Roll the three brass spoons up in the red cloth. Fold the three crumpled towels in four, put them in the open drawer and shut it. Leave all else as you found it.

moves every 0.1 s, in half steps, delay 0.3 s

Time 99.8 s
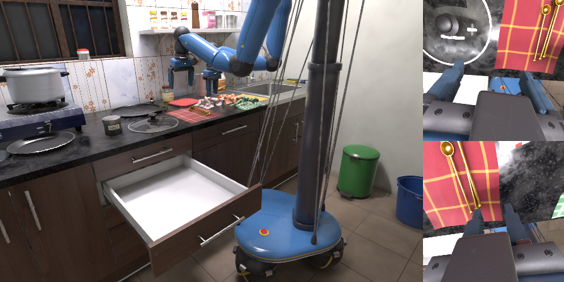C522 R496567603497600503576500565037e576526592 L459548561488598518582500557094e526520507

hold
hold
hold
R491502513500486502503 L515510507500512500460
R482504526502472504500 L527518516500526500460
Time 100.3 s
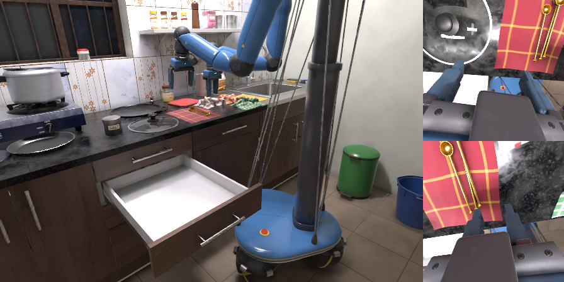C522 R496567603497600504577500564037e576526592 L459548561488598518582500557094e527520507

R481506530503466506500 L534522519498530500460
R480506528503466506500 L534522517498528500500
R481506530503466506500 L534522517500530500460
R480506528503466506500 L534522517500530500465
R480506528503468506500 L534522517500528498500
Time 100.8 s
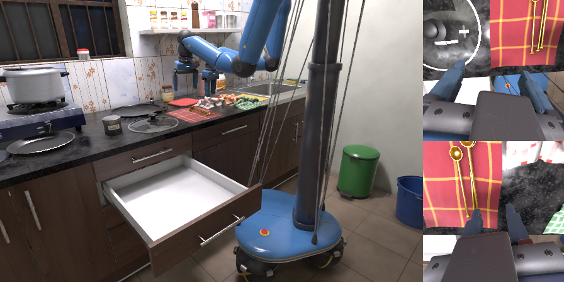C522 R493569608493600504562501579040e574526593 L465553564491598519591500541083e529521506

R480504528503468506500 L534522517500528498500
R480504528503466506500 L534522517500530500500
R481506530503466506500 L534522519500530500500
R480506528503468506500 L534520517498528500500
R480504528503468506500 L534522517498528500500
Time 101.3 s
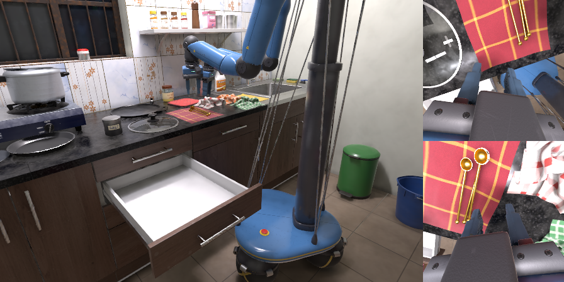C522 R487570616487599503533502594040e571526594 L474559569497598520599500514041e533522505

R482504528503468506500 L532522517500530500500
R480506526503466506500 L534522517500530500500
R480514520501466506500 L536526525498530500500
R481520516501466506500 L539532535498532500500
R481522514498466504500 L538534539498534500500
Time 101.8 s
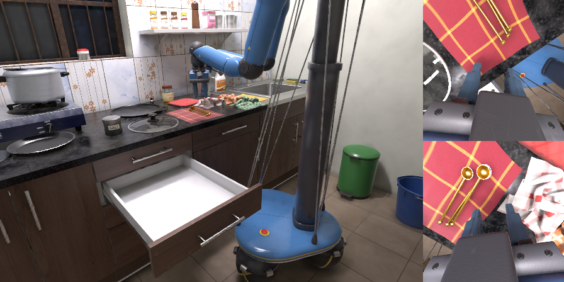C522 R481572625480598499498501600040e567525597 L484566574503598519598500482041e536523506

R481522514498466504500 L539534537498534500500
R483522512499464506500 L539534537498532502500
R481522512499464506500 L539534537498532502500
R483522512498466504500 L539534537500534500500
R483522512498466504500 L539534537500534500500
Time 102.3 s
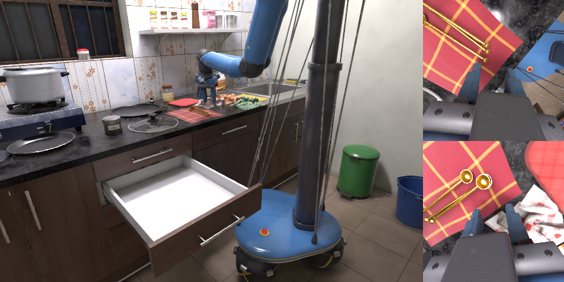C522 R476578628478597491468501595040e562524600 L494575583508599515589500455041e537522509

R481522512499464506500 L538534539498532502500
R483520514499468506500 L535532535498530502500
R491512507498480502500 L522518520500518500500
R498502502
L500498500500500500500
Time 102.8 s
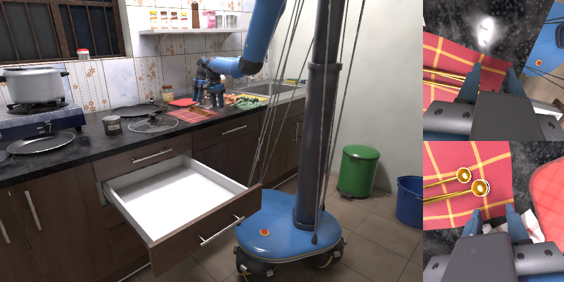C522 R471584632477596482438500578040e555522605 L505584594510599510570500429041e537520517

hold
hold
R500510500 L500508500
R500518500 L500518500
R498520500 L500520498
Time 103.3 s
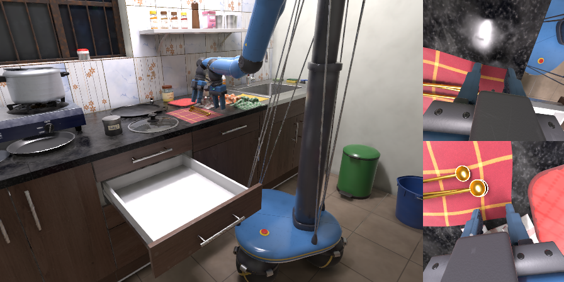C522 R470585632478596480433500574040e553521606 L507586595511599510567500425041e537519519

R500520498 L500518498
R500518498502500502500 L500520498502500500500
R500518498 L500518498
L500510498
R500502500
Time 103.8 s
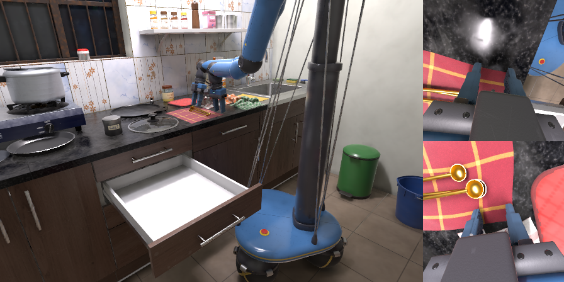C522 R470590632478596480433500575040e552521607 L507591595511599510567500425041e537519520

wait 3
R500500500 L502502500
R500502500
R500504500 L502504500
hold
R500504498
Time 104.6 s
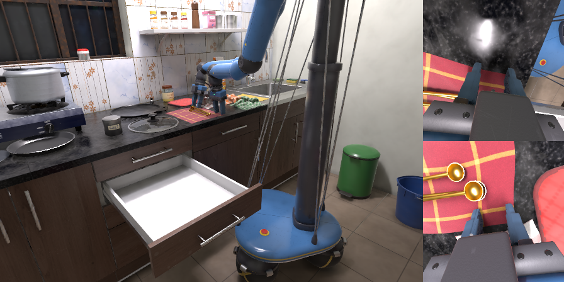C522 R470592632478596481433499575040e552521607 L507593595511599510567500425041e537519520

L500506500
hold
L500504500500500500497
R500506500500500500496 L500504500500500500495
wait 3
R500504500500500500497
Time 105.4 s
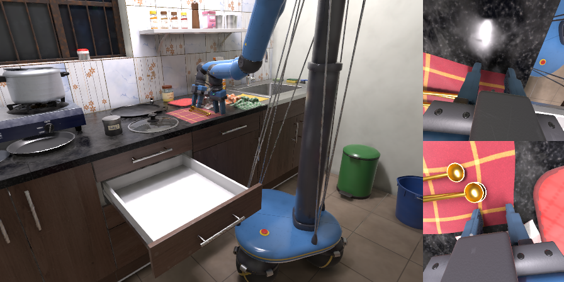C522 R470592632478596481433499575040e552520607 L507593595511599510567500425041e536518520

L500506500
R500506500500500500497 L500506500500500500495
hold
L500504498
hold
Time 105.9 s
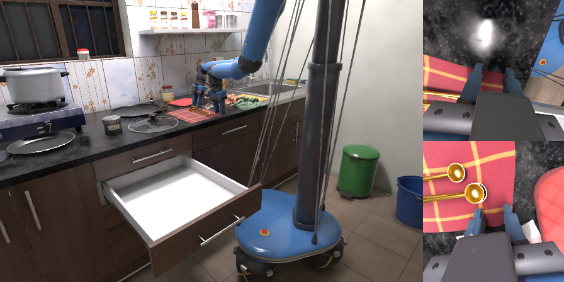C522 R470592632478596481433500575031e552520607 L507593595511599510567500425032e536518520

R500504500500500500496 L500506500500500500496
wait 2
R498506500
R498506500500500500495 L500504500500500500495
L500506500
hold
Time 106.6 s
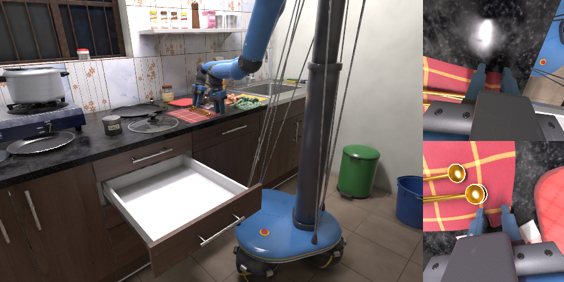C522 R470592632478596481433500575027e552521607 L507593595511599510567500425028e536519520

hold
R500504502500500500495 L500506500502500500495
hold
R500506500
hold
